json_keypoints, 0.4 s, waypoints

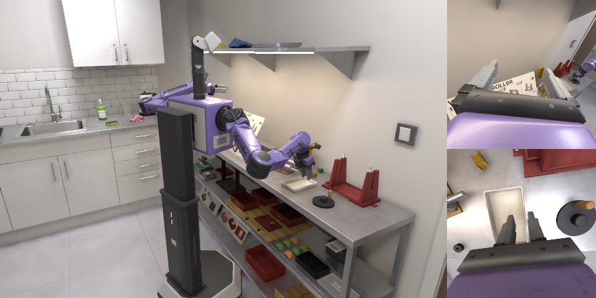R 354 -462 80, 32 -6 -95, -20 -98 -1, 28. L 462 250 435, 65 -76 -7, -76 -64 -7, 94. Base. Camera -835 -1153 691, 63 70 -33, 74 -68 -2
{"right": {"points": [315.4, -454.9, 193.4, 358.2, -438.2, 80.0, 348.8, -485.1, 79.6]}, "left": {"points": [384.7, 340.6, 443.9, 418.8, 212.8, 431.6, 505.7, 286.2, 439.1]}, "base": [0.0, 0.0, 0.000]}

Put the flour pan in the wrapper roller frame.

{"right": {"points": [324.7, -459.6, 134.9, 367.1, -446.4, 20.9, 354.4, -492.5, 20.9]}, "left": {"points": [384.5, 340.8, 443.8, 418.6, 213.0, 431.7, 505.6, 286.3, 439.2]}}
